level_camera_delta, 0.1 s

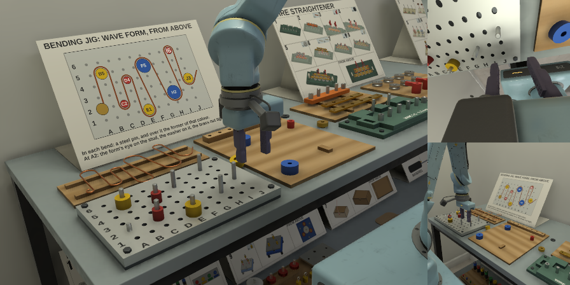R 33 283 657, 0 100 0, 81 0 59, 44. Camera 368, -2 37 93, 100 6 0

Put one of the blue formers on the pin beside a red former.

R538500532500500500500
